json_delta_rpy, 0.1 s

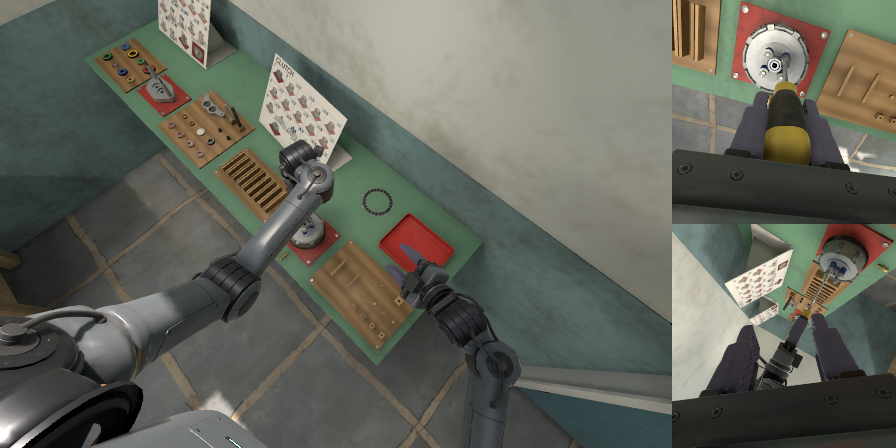R 467 6 1133, 45 72 -54, -79 4 -61, 52. L 520 320 1048, 2 2 -100, -15 -99 -2, 31. Base. Head 31 67. Camera 210 30 1837, 34 20 -92, 52 -86 0

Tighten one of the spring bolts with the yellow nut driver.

{"left": {"position": {"x": -0.3, "y": -0.3, "z": -0.6}, "rotation": {"roll": -0.3, "pitch": -0.1, "yaw": 9.8}, "grip": 0.00}}
